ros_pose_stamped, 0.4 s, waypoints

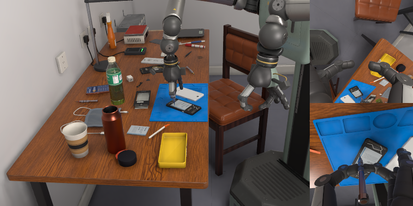R 533 -177 67, -3 2 -100, -55 -84 0, 5, tips 0 -13 129, 23 81 144, 0 10 131, -23 81 144. L 473 287 217, 18 1 -98, 98 -2 18, 26, tips 0 23 129, 23 -102 129, 0 -21 131, -23 -102 129. Base. Camera 1066 996 770, -30 -81 -49, -92 39 -8
right_pose: {position: {x: 0.5329, y: -0.1769, z: 0.0674}, orientation: {x: -0.958, y: 0.286, z: 0.016, w: 0.004}}
right_gripper: {position: 0.0050}
right_thumb: {thumb_x: 0.0000, thumb_y: -0.0129, thumb_z: 0.1289}
right_index: {index_x: 0.0230, index_y: 0.0810, index_z: 0.1443}
right_middle: {middle_x: 0.0000, middle_y: 0.0098, middle_z: 0.1306}
right_ring: {ring_x: -0.0230, ring_y: 0.0810, ring_z: 0.1443}
left_pose: {position: {x: 0.4730, y: 0.2872, z: 0.2168}, orientation: {x: 0.711, y: 0.698, z: 0.068, w: 0.062}}
left_gripper: {position: 0.0261}
left_thumb: {thumb_x: 0.0000, thumb_y: 0.0231, thumb_z: 0.1291}
left_index: {index_x: 0.0230, index_y: -0.1024, index_z: 0.1291}
left_middle: {middle_x: 0.0000, middle_y: -0.0207, middle_z: 0.1311}
left_ring: {ring_x: -0.0230, ring_y: -0.1023, ring_z: 0.1293}
base: {forward: 0.0000, left: 0.0000, turn_left: 0.000}

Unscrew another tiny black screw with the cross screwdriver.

right_pose: {position: {x: 0.5332, y: -0.1725, z: 0.0674}, orientation: {x: -0.717, y: 0.697, z: 0.011, w: 0.007}}
right_gripper: {position: 0.0000}
right_thumb: {thumb_x: 0.0000, thumb_y: 0.0078, thumb_z: 0.1129}
right_index: {index_x: 0.0230, index_y: 0.0815, index_z: 0.1439}
right_middle: {middle_x: 0.0000, middle_y: -0.0233, middle_z: 0.0985}
right_ring: {ring_x: -0.0230, ring_y: 0.0815, ring_z: 0.1439}
left_pose: {position: {x: 0.4733, y: 0.2872, z: 0.2170}, orientation: {x: 0.711, y: 0.698, z: 0.069, w: 0.062}}
left_gripper: {position: 0.0265}
left_thumb: {thumb_x: 0.0000, thumb_y: 0.0236, thumb_z: 0.1292}
left_index: {index_x: 0.0230, index_y: -0.1021, index_z: 0.1291}
left_middle: {middle_x: 0.0000, middle_y: -0.0209, middle_z: 0.1310}
